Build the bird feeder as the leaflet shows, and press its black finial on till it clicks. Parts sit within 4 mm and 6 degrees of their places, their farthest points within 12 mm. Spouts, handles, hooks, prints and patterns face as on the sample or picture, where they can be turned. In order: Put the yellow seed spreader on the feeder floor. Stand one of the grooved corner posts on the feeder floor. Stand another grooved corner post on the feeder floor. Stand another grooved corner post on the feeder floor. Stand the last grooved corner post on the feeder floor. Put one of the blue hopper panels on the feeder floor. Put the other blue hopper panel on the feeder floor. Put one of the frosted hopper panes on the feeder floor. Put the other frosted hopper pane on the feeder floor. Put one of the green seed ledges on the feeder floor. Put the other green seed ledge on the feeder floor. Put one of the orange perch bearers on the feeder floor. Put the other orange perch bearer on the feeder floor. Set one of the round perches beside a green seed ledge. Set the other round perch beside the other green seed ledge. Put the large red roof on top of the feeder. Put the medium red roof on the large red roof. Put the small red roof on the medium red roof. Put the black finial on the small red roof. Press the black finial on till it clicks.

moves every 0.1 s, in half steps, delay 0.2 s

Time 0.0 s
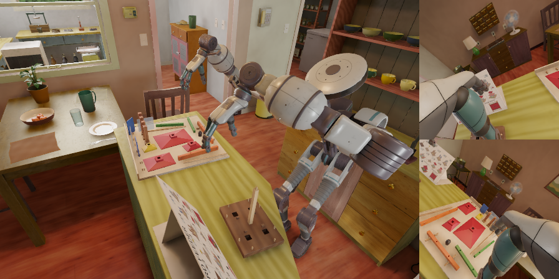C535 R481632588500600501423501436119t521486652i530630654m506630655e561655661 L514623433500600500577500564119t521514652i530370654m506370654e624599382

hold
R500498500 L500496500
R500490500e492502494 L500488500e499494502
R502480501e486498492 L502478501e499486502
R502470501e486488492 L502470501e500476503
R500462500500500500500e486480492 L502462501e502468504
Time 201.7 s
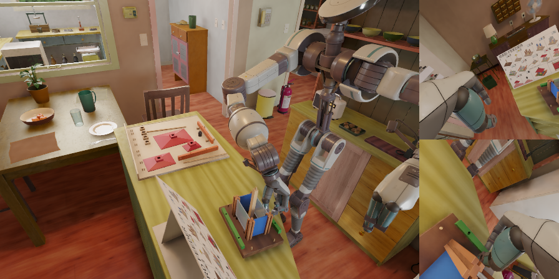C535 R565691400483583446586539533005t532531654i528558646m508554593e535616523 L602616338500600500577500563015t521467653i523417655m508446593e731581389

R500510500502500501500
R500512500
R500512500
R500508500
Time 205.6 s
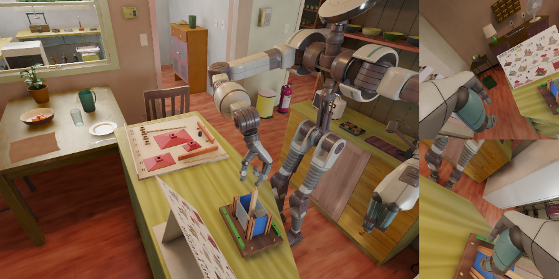C535 R540669433463585462593535486026t522525653i522590655m508554593e515605558 L602616338499600500577500563015t521467653i523417655m508446593e731581389

R441528573501536496500e486510586
R447540565501530496500e491514576
R465560547500520497500
R481568526501512498500
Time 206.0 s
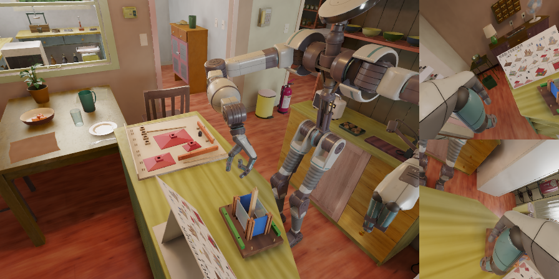C535 R529676447458586471589532466026t522525653i522590655m508554593e512607577 L602616338500600500577500563015t521467653i523417655m508446593e731581389

R492560511
R496540502500502500500
hold
R500504500
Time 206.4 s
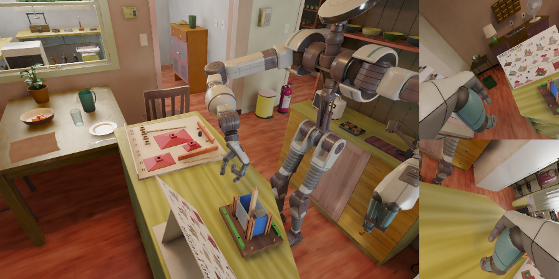C535 R526688451457587474587531461026t522525653i522590655m508554593e513614581 L602616337500600500577500563015t521467653i523417655m508446593e731581389

hold
hold
Ri500502501
Rt499494501i500509502m500500508
Rt499481502i501517502m499508530
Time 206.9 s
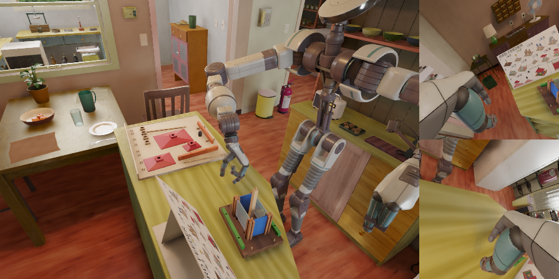C535 R526688451457587474587531461027t522525654i522591655m508554594e513614581 L602616338500600500577500563015t521467653i523417655m508446593e731581389

Rt500469500i502529499m497538553
Rt500469497i506529497m499567550
Rt500478496i503516498m502563529
Rm498541507
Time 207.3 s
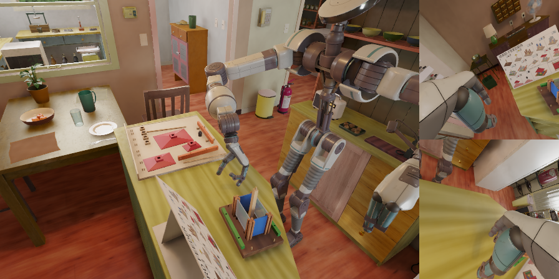C535 R526688451457587474587531461086t521497654i526620655m508587647e513614581 L602616338500600500577500563015t521467653i523417655m508446593e731581389

Ri502504499m499518500
hold
hold
Ri501501500
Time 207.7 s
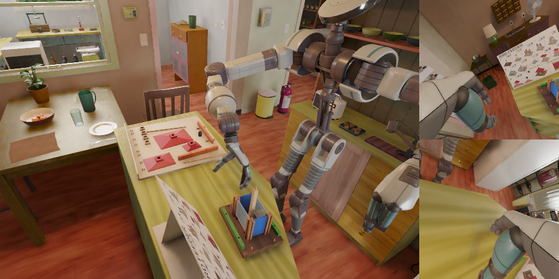C535 R526688451457587474587531461119t521486652i529629654m506630654e513614581 L602616338500600500577500563015t521467653i523417655m508446593e731581389

R495500506500504500500t500509502i501493501m500496500
R486498519500510500500t500513502i500489501m500492500
R476496532501514498500t500515501i500487500m500489500
R469496539500516497500t500512500i500490500m500489500
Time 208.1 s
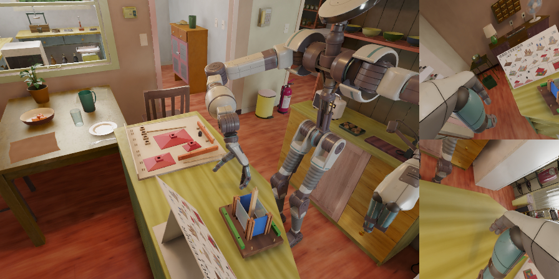C535 R524688454456587476585531457106t521496653i530620655m506625654e513614583 L602616337500600500577500563015t521467653i523417655m508446593e731581389

R466496542500518497500t500510500i500490500m500489500e497490545
R466498542500520497500t500510500i500490500m500489500e498488543
R467496541501520498500t500511500i500489500m500489500
R467496541501520498500t500511500i500489500m500489500
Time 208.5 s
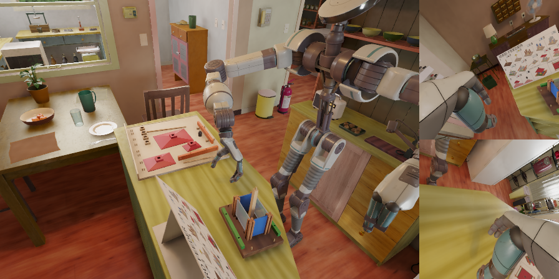C535 R517687463455588482578529445079t521509653i530607654m506611654e512612592 L602616338500600500577500563015t521467653i523417655m508446593e731581389

R467494541500518497500t500510500i500489500m500489500
R467496541500518497500t500509500i500489500m500489500
R466496542501520498500t500508500i500489500m500489500
R467496541501520498500t500509500i500489500m500489500
